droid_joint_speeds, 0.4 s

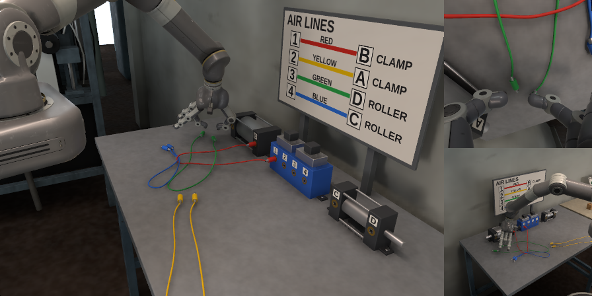R joints -39 70 -28 71 -110 -49 45, 712 326 61, 13 24 -96, -72 69 7, 31, tips 0 -28 158, 30 125 157, 0 26 160, -30 125 157. Torso joints 930. Base. Camera 0 -684 560, 54 72 -43, 80 -60 0

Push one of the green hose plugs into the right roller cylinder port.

[0.03, 0.17, -0.01, -0.23, -0.03, -0.06, 0.08, 0.80, 0.000, 0.000, 0.000, 0.000, 0.000, 0.000, 0.000, 0.000, 0.000, 0.000, 0.000, 0.000, 0.000, 0.000, 0.000, 0.000]
